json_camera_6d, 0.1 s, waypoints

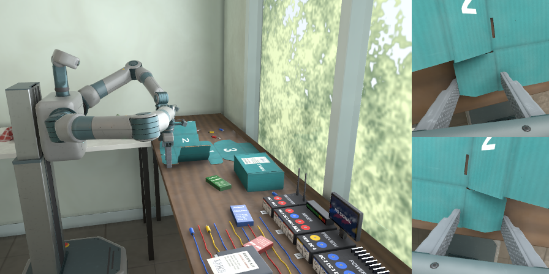R -186 122 1743, -1 91 41, 19 41 -90, 71. L -242 35 2022, 3 98 18, 18 17 -97, 71. Base. Camera 655, -1 -95 -30
{"right": {"position": [-0.186, 0.122, 1.743], "rotation": [0.983, -0.064, 0.174, 0.185, 0.405, -0.895], "gripper": 0.071}, "left": {"position": [-0.242, 0.035, 2.022], "rotation": [0.982, -0.065, 0.176, 0.185, 0.169, -0.968], "gripper": 0.071}, "base": [0.000, 0.000, 0.000]}

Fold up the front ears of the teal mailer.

{"right": {"position": [-0.189, 0.091, 1.750], "rotation": [0.983, -0.065, 0.173, 0.181, 0.533, -0.826], "gripper": 0.070}, "left": {"position": [-0.241, 0.037, 2.020], "rotation": [0.982, -0.064, 0.177, 0.186, 0.166, -0.968], "gripper": 0.070}, "base": [0.000, 0.000, 0.000]}
